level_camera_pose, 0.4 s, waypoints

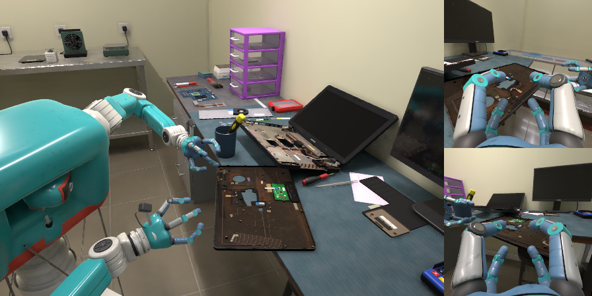R -73 506 593, 83 -12 54, 46 71 -54, 54, tips 0 -34 123, 33 0 123, 0 33 123, -33 0 123. L -37 483 825, 64 2 -77, -49 -77 -42, 56, tips 0 34 123, 35 0 123, 0 -35 123, -34 0 123. Camera 564, 0 47 88, 100 0 0
R482626398583488554546571446054t500500500i500500500m500500500r500500500 L491621456564502423451423458056t500500500i500500500m500500500r500500500

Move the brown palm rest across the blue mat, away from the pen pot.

R487640408598500520514571431056t500499500i501500500m500501500r499500500 L484640460574500433452429448056
